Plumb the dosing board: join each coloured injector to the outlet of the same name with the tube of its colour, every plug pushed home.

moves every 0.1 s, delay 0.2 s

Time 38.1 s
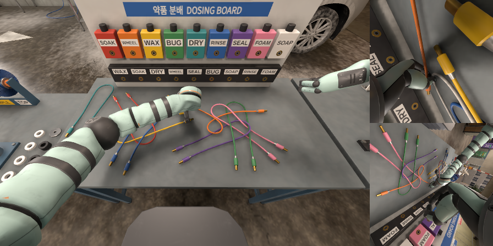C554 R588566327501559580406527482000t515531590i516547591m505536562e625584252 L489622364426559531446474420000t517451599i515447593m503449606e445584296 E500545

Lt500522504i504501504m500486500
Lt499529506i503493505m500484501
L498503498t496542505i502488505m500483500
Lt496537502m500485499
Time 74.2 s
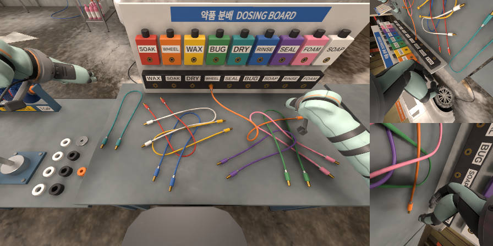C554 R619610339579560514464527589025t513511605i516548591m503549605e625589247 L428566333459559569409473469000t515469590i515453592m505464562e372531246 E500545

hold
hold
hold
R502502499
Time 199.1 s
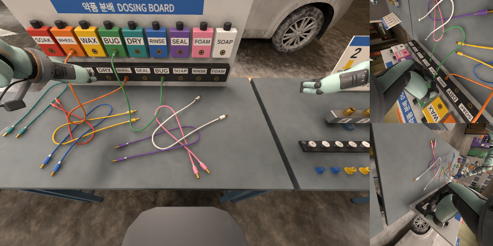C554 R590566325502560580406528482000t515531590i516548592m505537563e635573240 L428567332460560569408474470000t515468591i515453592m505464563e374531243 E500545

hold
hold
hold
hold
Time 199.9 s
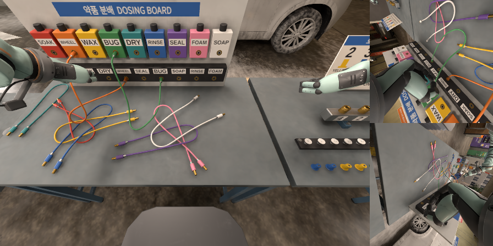C554 R589566327502560580406527482000t515531590i516548592m505537563e632573244 L428566334459560569409473469000t515469591i515453592m505464563e372531247 E500545

Rt499489507m500505512
Rt499493504m500504511
Rt500495503m500502508
Rt500496502m500501507
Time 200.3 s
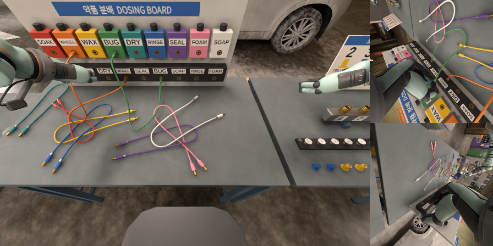C554 R589566327502560580406527482013t513517601i516548592m504536573e633573243 L428567334459560569409473469000t515469591i515453592m505464563e372531246 E500545

Rt500498501m500501507
Rm500501507
Rm499502507
Rm500502507
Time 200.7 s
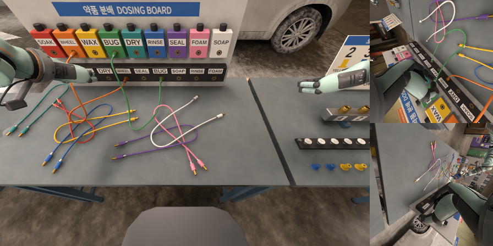C554 R589566327502560580406527482019t513511604i516548592m505538583e632573244 L428566334459560569409473469000t515469591i515453592m505464563e372532247 E500545

Rm500503507
Rm500503506
R499499499m500503506
R490502503500501500500m500504506
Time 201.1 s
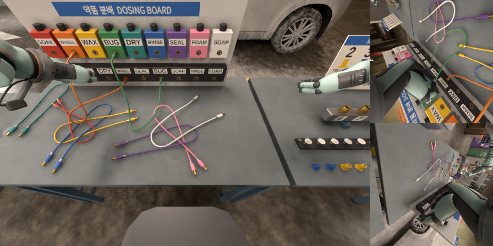C554 R589566327502560580406527482021t513511605i516548592m504541593e632573244 L428566334459560569409473469000t515469591i515453592m505464563e372532247 E500545

R479507508500503500500m500504506
R467513514500507500500m500505506
R456518518500510500500e487509529
R451519520500512500500e481512536
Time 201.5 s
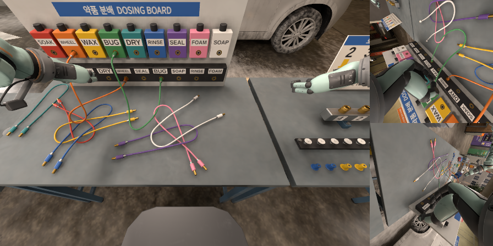C554 R585568329504560580405527484023t513511605i516548592m504545601e632574246 L428566334459560569409473469000t515469591i515453592m505464563e372532247 E500545

R450519520501512500500m500501501e476513539
R449519520501512501500e470515541
R450519520501512501500e464517541
R450519521501512500500e458517540
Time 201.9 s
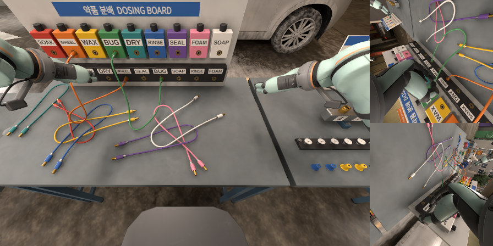C554 R566577338518560578404528500025t513511605i516548592m504549605e624578261 L428567334459560569409473469000t515469591i515453592m505464563e372532247 E500545

R450520521500512500500e453517537
R450519520500513501500e449516533
R450519520501513501500e446514528
R450520520501512500500e444512524
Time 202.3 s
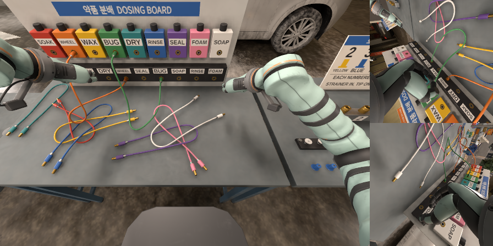C554 R547585346530560574405528516025t513511605i516548592m504549606e607584278 L428566334459560569409473469000t515469591i515453592m505464563e372531246 E500545

R450520520501512500500
R453523521501512500500
R457527522500512500500
R470530519500510500500
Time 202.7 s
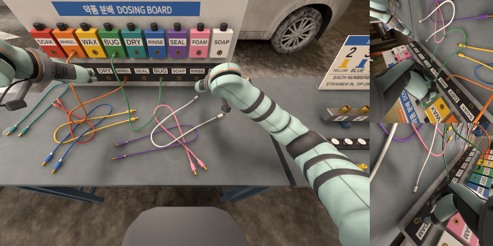C554 R523596357545560566411527536025t513511605i516548592m504549606e583589289 L428566333459560569409473469000t515469591i515453592m505464563e373531246 E500545

R485531515501508500500
R497526511501505501500
R503519506
R504510502
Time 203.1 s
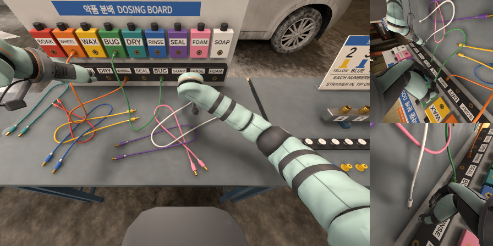C554 R511609366556559558418528550025t513511605i516548592m504549606e566590292 L428566333459560569409473469000t515469591i515453592m505464563e373531246 E500545

hold
R501499499
hold
hold
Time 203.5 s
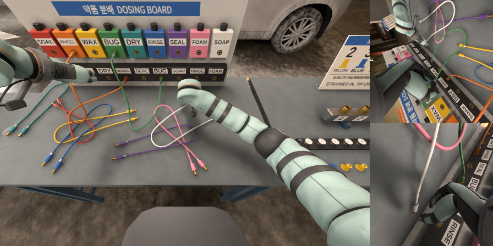C554 R511614368556559558419527552025t513511605i516548592m504549606e565591291 L428566333459560569409473469000t515469591i515453592m505464563e373531246 E500545

hold
hold
R502498499
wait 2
R504502499499499501500
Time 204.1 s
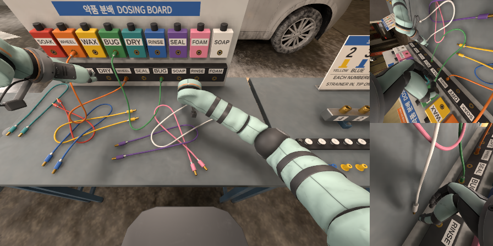C554 R511614368556559558419527552025t513511605i516548592m504549606e565591291 L428566333459560569409473469000t515469591i515453592m505464563e373531246 E500545

R506505500497497503500
R507508501495495505500
R508511502494495506500
R507510503495496504500
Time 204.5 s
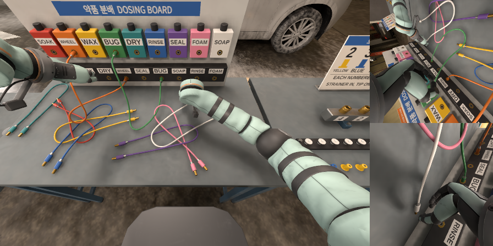C554 R512616368554562557417527549025t513511605i516548592m504549606e567591291 L428566333459560569409473469000t515469591i515453592m505464563e373531246 E500545

R504508502496497503500
R503506501
R502504501
R502501500
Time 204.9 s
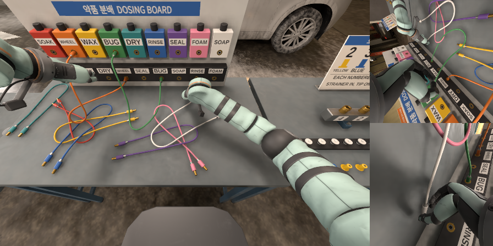C554 R514621369546569555413525542025t513511605i516548592m504549606e570591291 L428566333459560569409473469000t515469591i515453592m505464563e373531246 E500545

hold
hold
hold
hold
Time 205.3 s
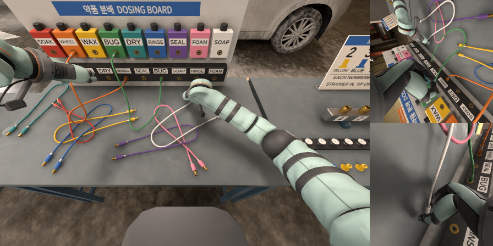C554 R515622370546570555412524542025t513511605i516548592m504549606e571592290 L428566333459560569409473469000t515469591i515453592m505464563e373531246 E500545

Rt500513500
Rt500517500
Rt500515500
hold
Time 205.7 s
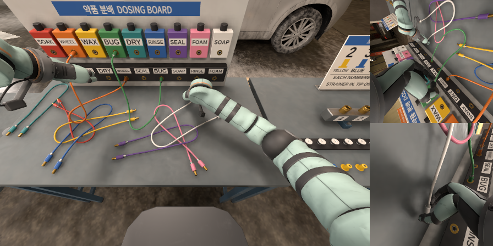C554 R515622370546570555412524542022t513514605i516548592m504549606e571592290 L428566333459560569409473469000t515469591i515453592m505464563e373531246 E500545

Rt500505500
Rt500507499
Rt499508498
Rt499509497m500499499
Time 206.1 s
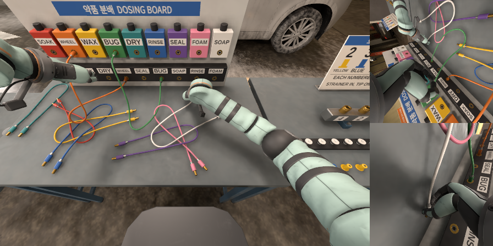C554 R515622370546570555412524542010t513526605i516548592m504549606e571592290 L428566333459560569409473469000t515469591i515453592m505464563e373531246 E500545

Rt500509496m500498498
Rt500508495m500496498
Rm500495498
hold
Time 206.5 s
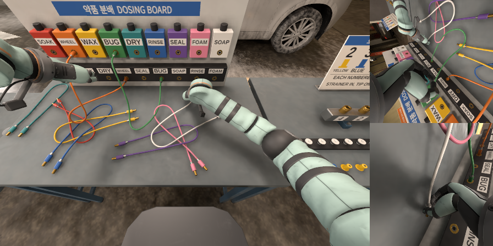C554 R515622370546570555412524542008t512529605i516549592m503550605e571592290 L428566333459560569409473469000t515469591i515453592m505464563e373531246 E500545

R501499499501500499500
R501501499506500495500
R500503498511499492500
R500501498508499495500
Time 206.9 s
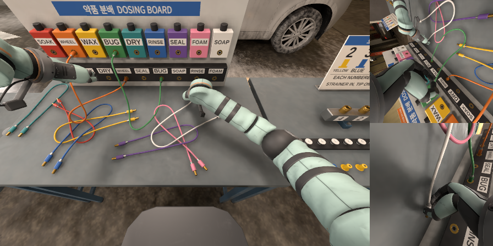C554 R515622370546569556413525542008t512529603i515550592m503549605e571592290 L428566333459560569409473469000t515469591i515453592m505464563e373531246 E500545

R500500498503500498500
Rt502508498m501500501 L501498499
Rt503508498
Rt504508498m501500501
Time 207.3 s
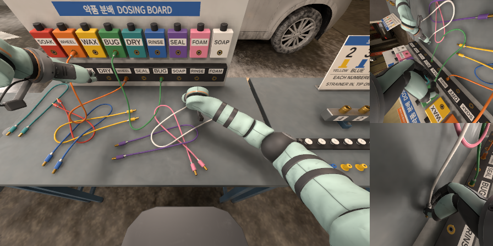C554 R515623370551559563414527544008t512529603i515549592m503549605e570593289 L428566334459560569409473469000t515469591i515453592m505464563e373531246 E500545

Rt504501501m501498500
Rt505517496m500497499
Rt504517496m500496498
R501499499t501516496m500496497
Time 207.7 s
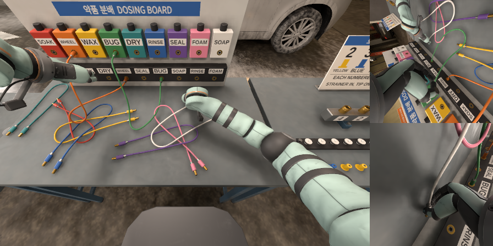C554 R515623370551559563414527544008t513529603i516549592m504550606e570593289 L428566334459560569409473469000t515469591i515453592m505464563e373531246 E500545

Rt499514496m500495496
Rt497514495m500494495
Rt496514495m500493495
hold
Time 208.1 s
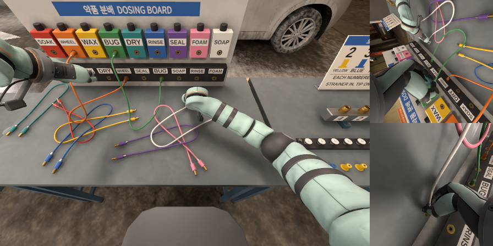C554 R515623370551559563414527544007t515531605i515550592m503550605e570594290 L428566334459560569409473469000t515469591i515453592m505464563e373531246 E500545

hold
hold
R500487498500498500500
R499473496500495500500
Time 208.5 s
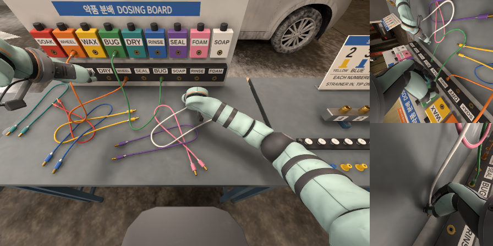C554 R515623370551559563414527544007t513531605i515550592m503551604e570593289 L428566334459560569409473469000t515469591i515453592m505464563e373531246 E500545

R497460493499490501500
R493452490499486501500
R484455486499484500500
R474465483499483500500
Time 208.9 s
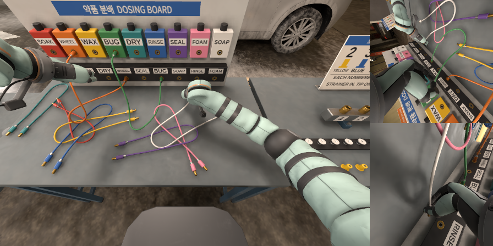C554 R514616369547559565412527539007t512531605i515550593m503551604e573590291 L428566333459560569409473469000t515469591i515453592m505464563e373531246 E500545

R467486490499483501500
R468506501498484501500
R481514515498487500500
R495514524499490500500
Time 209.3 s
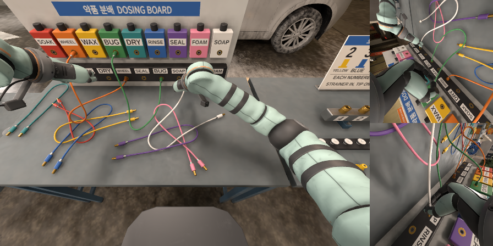C554 R502600364527561575405527513007t512531605i515550593m503551604e572584294 L428566333459560569409473469000t515469591i515453592m505464563e373531246 E500545

R502509523500494501500
R502503517
R502500508
hold
